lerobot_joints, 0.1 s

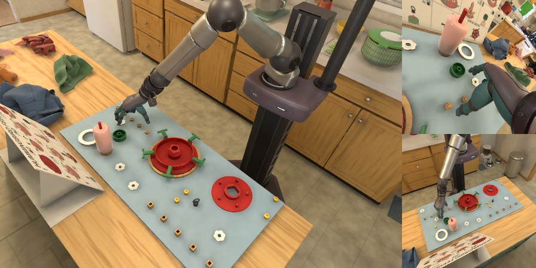R joints 21 57 -28 97 -59 -17 78, 492 -373 64, 0 0 -100, 72 -70 0, 96, tips 15 -11 123, 24 105 125, 6 106 125, -10 40 66, -21 39 59. Torso joints 797. Base. Camera 987 322 843, -58 -41 -71, -64 76 9
{"j1.pos": 21.0, "j2.pos": 57.3, "j3.pos": -28.2, "j4.pos": 96.9, "j5.pos": -59.0, "j6.pos": -17.2, "j7.pos": 77.9, "grip.pos": 100, "thumb_x.pos": 14.6, "thumb_y.pos": -11.4, "thumb_z.pos": 122.8, "index_x.pos": 24.0, "index_y.pos": 105.1, "index_z.pos": 124.5, "middle_x.pos": 6.3, "middle_y.pos": 105.9, "middle_z.pos": 125.1, "ring_x.pos": -9.8, "ring_y.pos": 39.9, "ring_z.pos": 66.1, "little_x.pos": -21.5, "little_y.pos": 38.7, "little_z.pos": 59.4, "t1.pos": 796.7, "forward.pos": 0.0, "left.pos": 0.0, "turn_left.pos": 0.0}

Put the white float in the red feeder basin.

{"j1.pos": 30.6, "j2.pos": 57.7, "j3.pos": -12.6, "j4.pos": 87.3, "j5.pos": -70.6, "j6.pos": -1.7, "j7.pos": 86.5, "grip.pos": 100, "thumb_x.pos": 14.7, "thumb_y.pos": -11.5, "thumb_z.pos": 122.8, "index_x.pos": 23.8, "index_y.pos": 104.3, "index_z.pos": 124.5, "middle_x.pos": 6.2, "middle_y.pos": 106.1, "middle_z.pos": 125.1, "ring_x.pos": -9.8, "ring_y.pos": 39.8, "ring_z.pos": 66.1, "little_x.pos": -21.3, "little_y.pos": 38.7, "little_z.pos": 59.4, "t1.pos": 796.7, "forward.pos": 0.0, "left.pos": 0.0, "turn_left.pos": 0.0}
